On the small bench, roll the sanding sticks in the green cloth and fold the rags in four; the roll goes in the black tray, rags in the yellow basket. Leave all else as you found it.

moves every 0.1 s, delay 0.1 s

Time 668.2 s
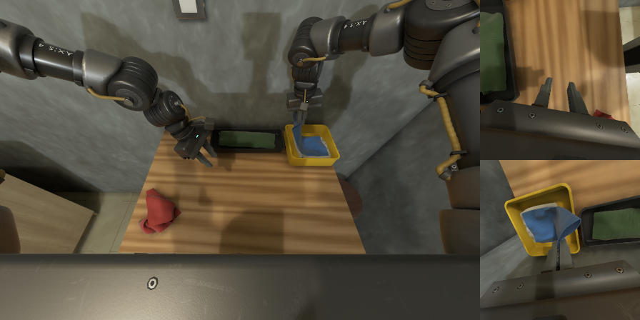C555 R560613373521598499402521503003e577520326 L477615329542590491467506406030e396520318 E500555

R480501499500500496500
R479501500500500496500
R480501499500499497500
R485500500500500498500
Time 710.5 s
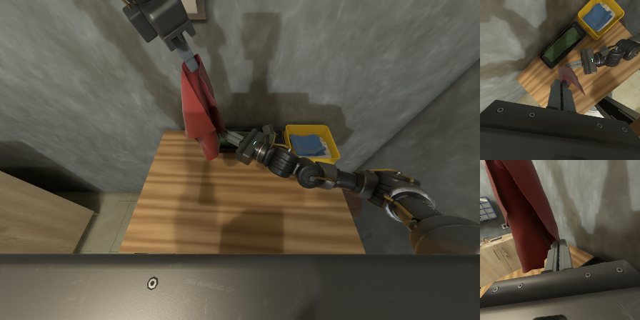C555 R486600347414495551551500586002e608608299 L476543339520592533555517418002e404482295 E500555

R515485496497494488500 L495514500501505490500
R518482495496493485500 L494518500502506488500
R519481495496492484500 L493519499502507487500
R521481495496492484500 L494519499502507487500
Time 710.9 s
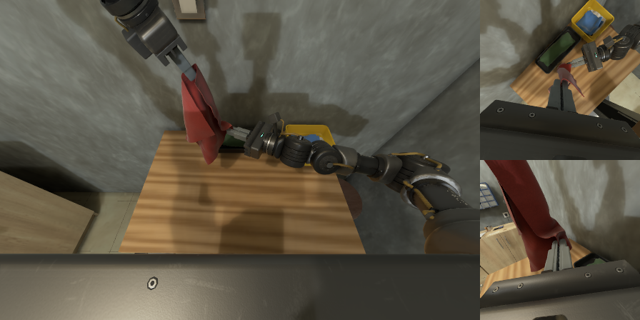C555 R492594346411510545545496589002e617592304 L475548339532589533551513415002e393489297 E500555

R522480495496492484500 L494518499502507487500
R521481495495492484500 L494518499502507487500
R521481495495493483500 L494518499502507487500
R519481495496493483500 L494518499501507487500e469536493
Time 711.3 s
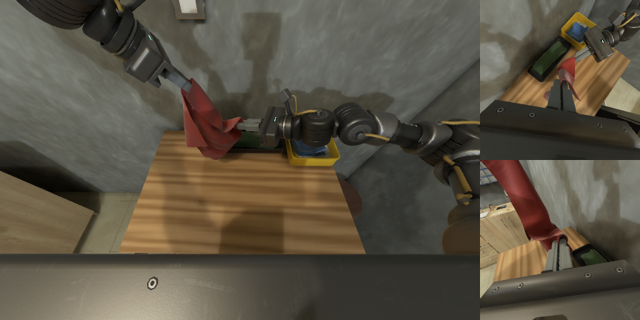C555 R500587344412531535535493593002e624569309 L472556339551580531544507411002e378504297 E500555

R518480494497493483500 L495519499501507487500
R516481494497494483500 L496520499502507487500
R513482495497495483500e492448504 L498520499502507488500
R509483495498496483500e486450505 L499520499502507488500
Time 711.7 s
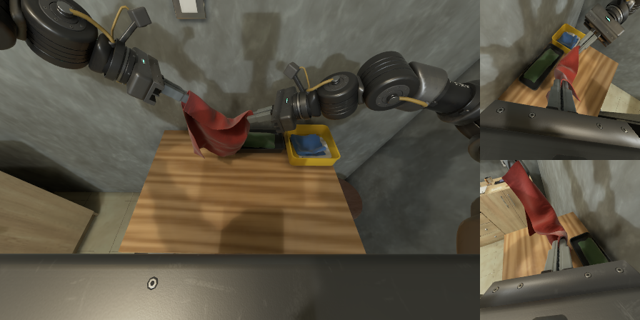C555 R508579342419552526525491596002e625548310 L471563338567570527536502407002e367518295 E500555

R507482495499496482500 L500521499502507488500
R505482495499497482500 L501522499502507488500
R503482495500498482500 L502522499502507488500
R501483495501498482500 L503522498502508488500
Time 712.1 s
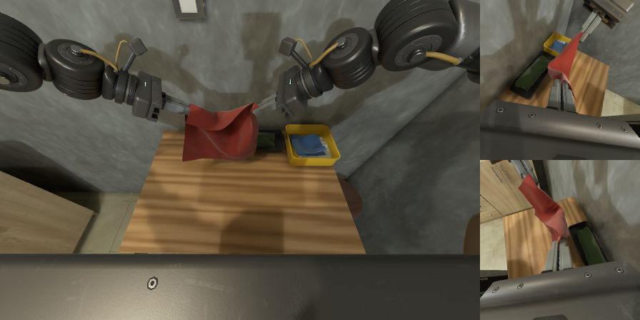C555 R511572340432570521518488598002e619529312 L471572338579557522527499404002e360532293 E500555

R499483495502499482500 L505522498501508488500
R496483495502499482500 L505522499501507489500
R495484495502500482500 L506523499502507490500
R494484495502500482500 L506523498502507490500
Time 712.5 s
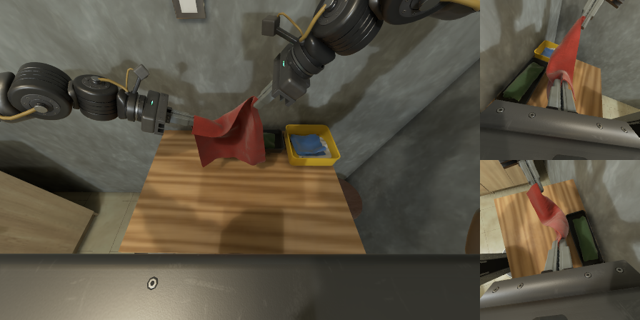C555 R511565338451584521513483598002e606512313 L472580338589543514517498401002e358545292 E500555

R494484495503500482500e455454489 L507522498502507489500
R493483495503500482500e454451482 L507522498502507489500
R494483495503500483500e454453477 L506522498502507490500
R494484495503500484500e456459475 L505521498501506491500
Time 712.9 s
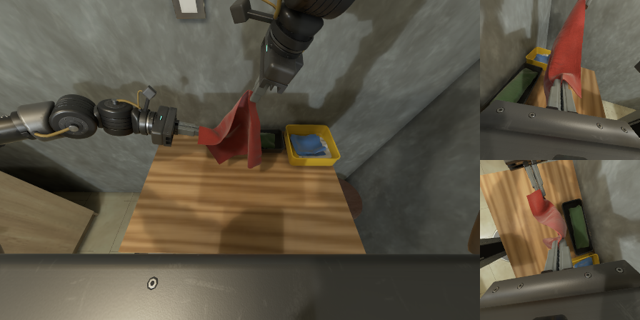C555 R509559336473593524508477597002e589495310 L475589337595530506507499400002e359555293 E500555

R495486497502500486500e461466475 L505517499501505492500
R497490498502500490500e470475479 L505513499501504494500
R499494499501500494500e482484485 L503508500500503496500
R500497499
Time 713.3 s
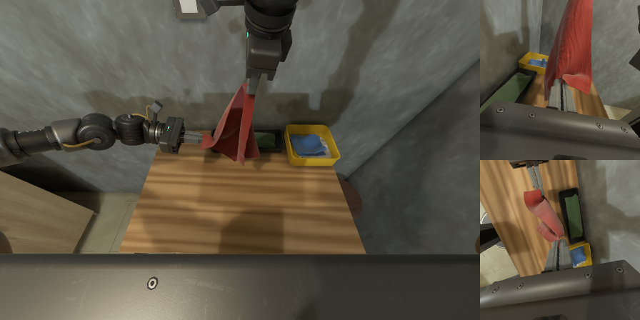C555 R507553335492596527503473596002e572479299 L477597336598518499499500400002e362564296 E500555

hold
hold
hold
hold
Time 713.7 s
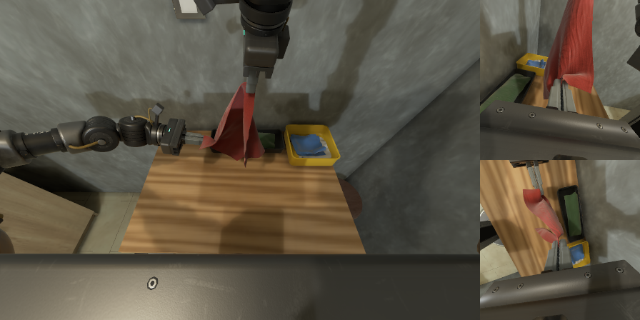C555 R506553335493596527503473596002e571479298 L477597336598517498498500400002e362564296 E500555

hold
hold
hold
hold
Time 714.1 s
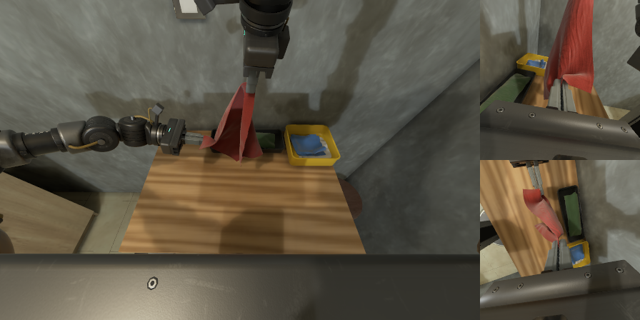C555 R507553335493596527503473596002e571479299 L477597336598517498498500400002e362564296 E500555

hold
hold
hold
hold
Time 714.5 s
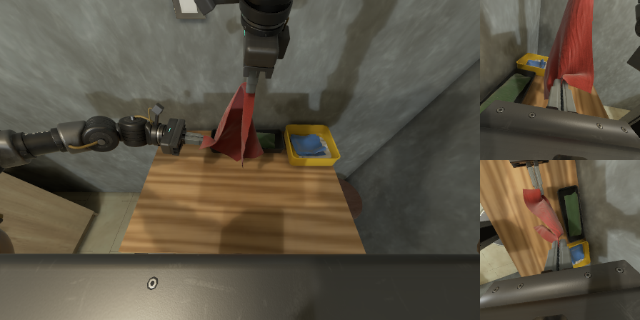C555 R507553335493596527503473596002e571479299 L477597336598517498498500400002e362564296 E500555

hold
hold
hold
hold
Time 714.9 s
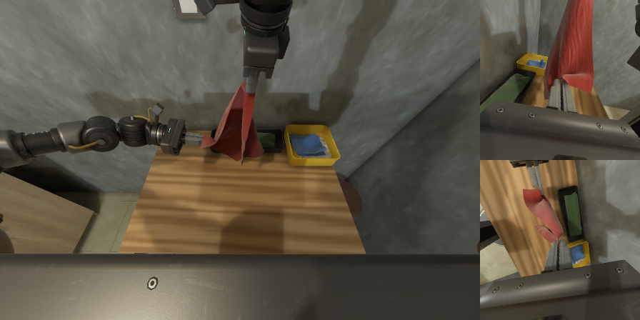C555 R507553335493596527503473596002e571479299 L477597336598517498498500400002e362564296 E500555

hold
hold
hold
hold
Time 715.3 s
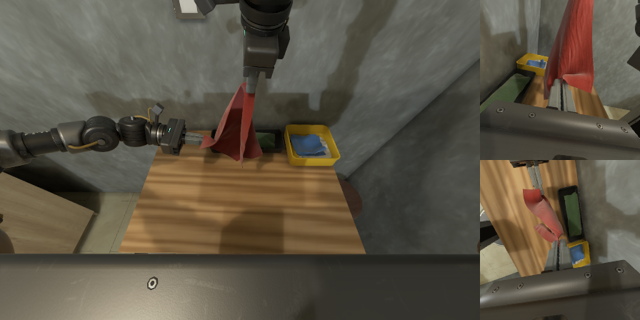C555 R507553335493596527503473596002e571479299 L477597336598517498498500400002e362564296 E500555

hold
hold
hold
hold
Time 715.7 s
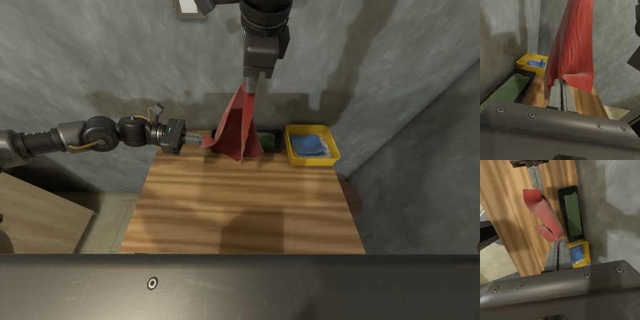C555 R507553335493596527503473596002e571479299 L477597336598517498498500400002e362564296 E500555

hold
hold
hold
hold
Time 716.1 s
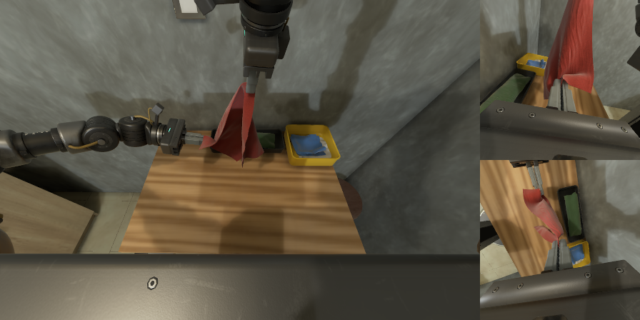C555 R507553335493596527503473596002e571479299 L477597336598517498498500400002e362564296 E500555

hold
hold
hold
hold
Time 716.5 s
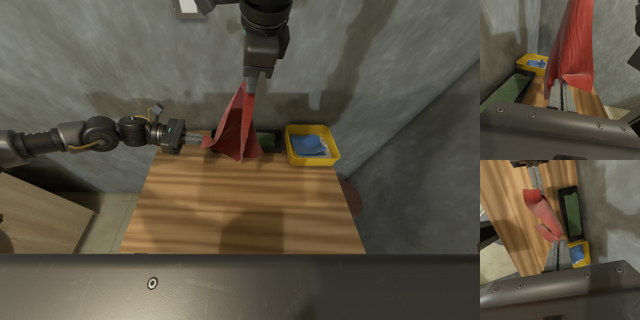C555 R507553335493596527503473596002e571479299 L477597336598517498498500400002e362564296 E500555

hold
L500500499501500500522
hold
L500500500500500500500
L500500500
hold
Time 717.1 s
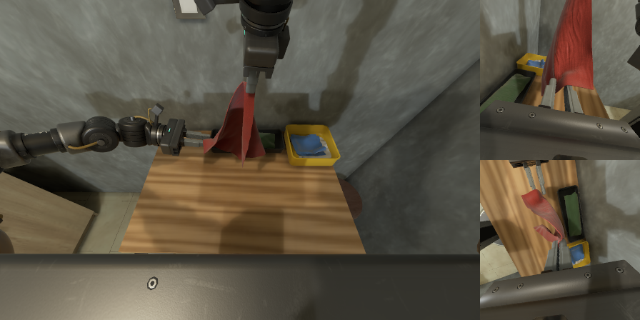C555 R507553335493596527503473596002e571479299 L477598336598517498498500400024e362564296 E500555

hold
L499501500
L497503499500500499500
L494508499500500498500
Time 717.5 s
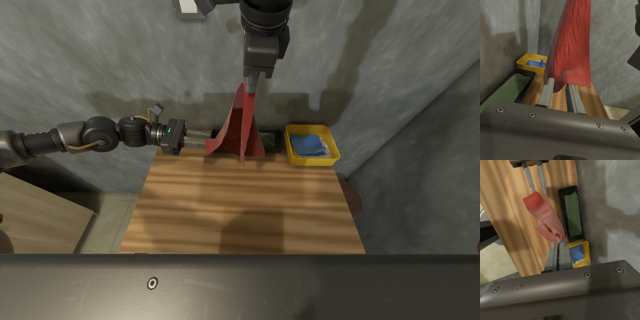C555 R507553335493596527503473596002e571479299 L477598336598517498498500400024e362564296 E500555

L490512498500500497500
L487516497500500496500e497507494
L486518497500500495500e497509493
L486517497500500495500
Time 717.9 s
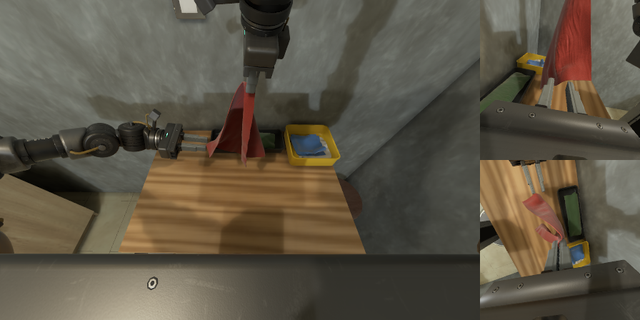C555 R507553335493596527503473596002e571479299 L473602336599514498498500400024e361567294 E500555

L487515498500500496500
L490512498500500497500
L494508499500500498500
L497504499
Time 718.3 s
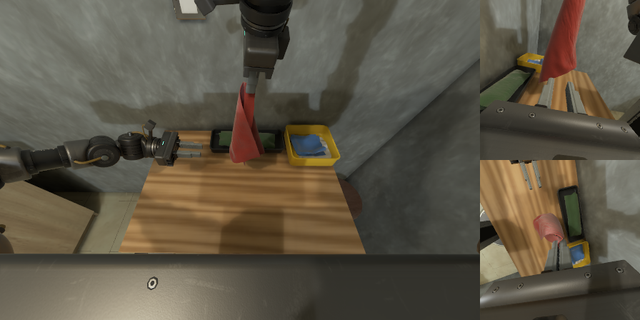C555 R507553335493596527503473596002e571479299 L468609335600508498498500400024e360571291 E500555

hold
hold
L500500500
hold
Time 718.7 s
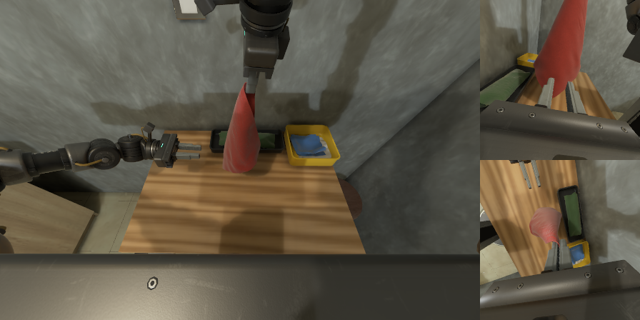C555 R507553335493596527503473596002e571479299 L468609335600507498498500400024e359571290 E500555

hold
hold
hold
hold
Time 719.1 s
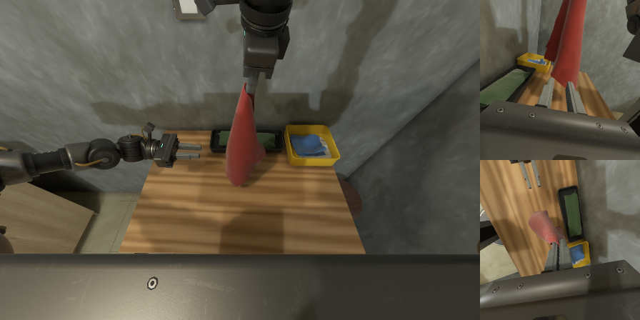C555 R507553335493596527503473596002e571479299 L467609335600507498498500400024e360571290 E500555

hold
hold
hold
hold
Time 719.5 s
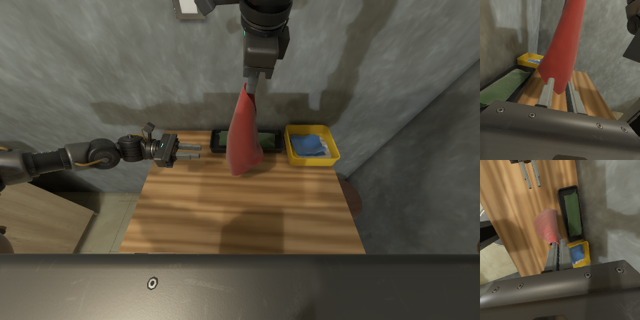C555 R507553335493596527503473596002e571479299 L467609335600507498498500400024e360571290 E500555

hold
hold
hold
hold
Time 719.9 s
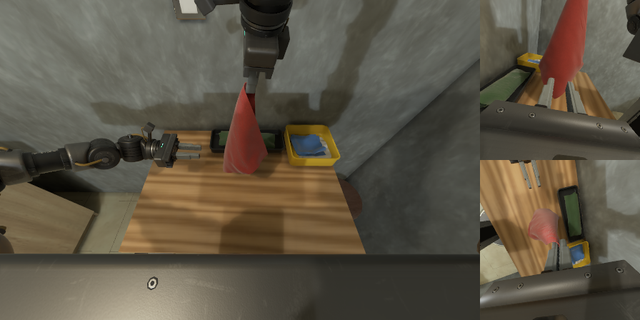C555 R507553335493596527503473596002e571479299 L467609335600507498498500400024e360571290 E500555

hold
hold
hold
hold
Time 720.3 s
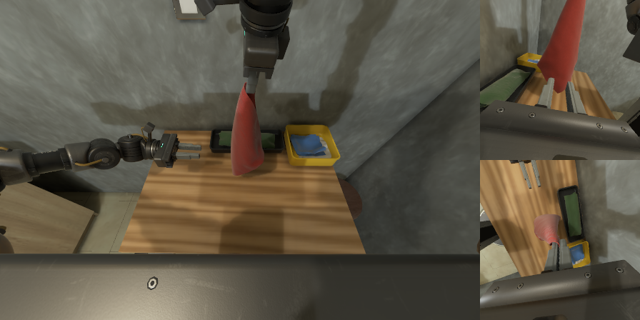C555 R507553335493596527503473596002e571479299 L467609335600507498498500400024e360571290 E500555

hold
hold
hold
hold
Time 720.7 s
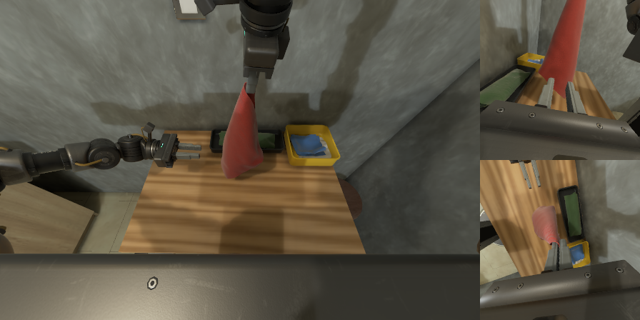C555 R507553335493596527503473596002e571479299 L467609335600507498498500400024e360571290 E500555

hold
hold
hold
hold
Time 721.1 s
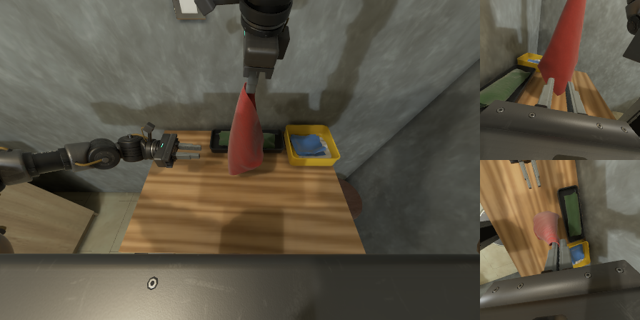C555 R507553335493596527503473596002e571479299 L467609335600507498498500400024e360571290 E500555

hold
hold
hold
hold
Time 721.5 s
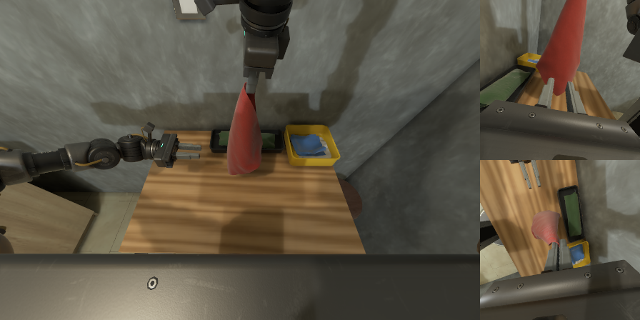C555 R507553335493596527503473596002e571479299 L467609335600507498498500400024e360571290 E500555

hold
hold
hold
hold
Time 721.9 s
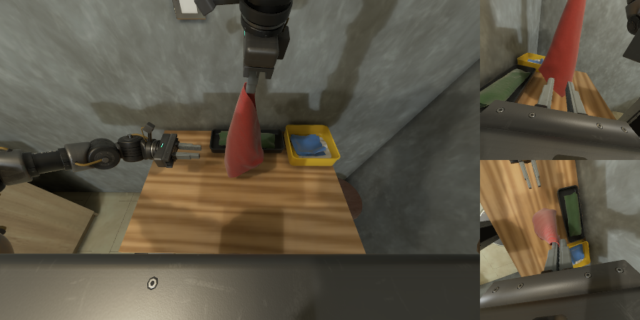C555 R507553335493596527503473596002e571479299 L467609335600507498498500400024e360571290 E500555

hold
hold
hold
hold
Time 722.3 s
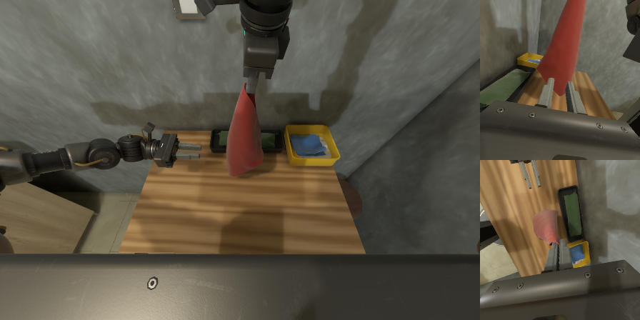C555 R507553335493596527503473596002e571479299 L467609335600507498498500400024e360571290 E500555

hold
hold
hold
hold
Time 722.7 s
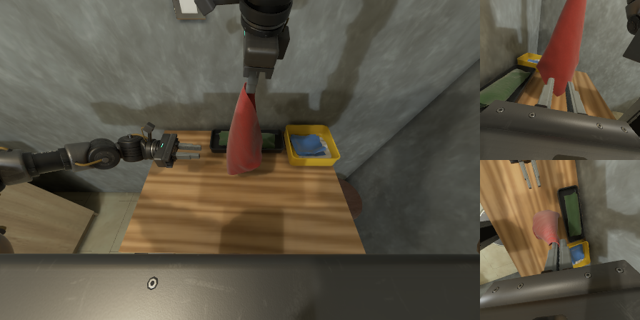C555 R507553335493596527503473596002e571479299 L467609335600507498498500400024e360571290 E500555

hold
hold
hold
hold
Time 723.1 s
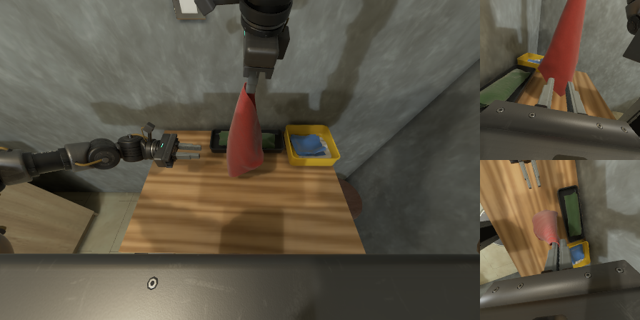C555 R507553335493596527503473596002e571479299 L467609335600507498498500400024e360571290 E500555

hold
hold
hold
hold
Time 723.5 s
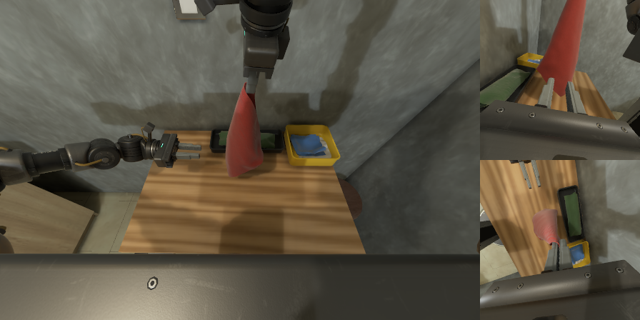C555 R507553335493596527503473596002e571479299 L467609335600507498498500400024e360571290 E500555

hold
hold
hold
hold
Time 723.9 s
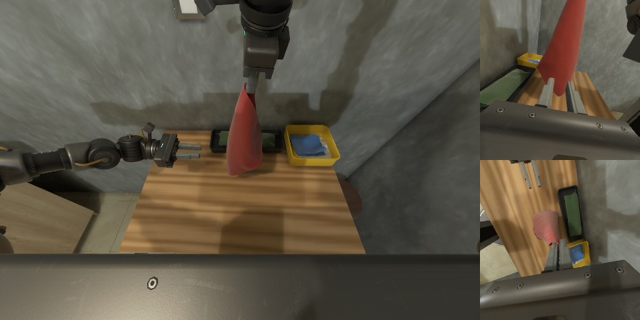C555 R507553335493596527503473596002e571479299 L467609335600507498498500400024e360571290 E500555

hold
hold
hold
hold
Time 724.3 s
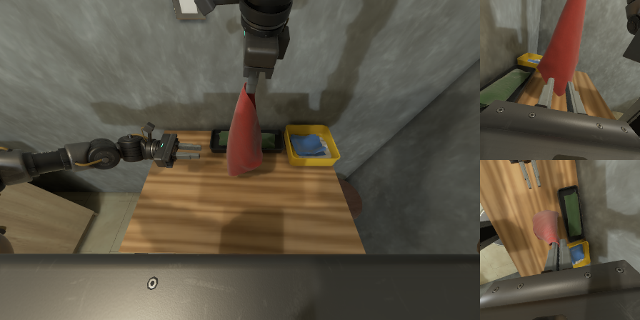C555 R507553335493596527503473596002e571479299 L467609335600507498498500400024e360571290 E500555

hold
hold
hold
hold
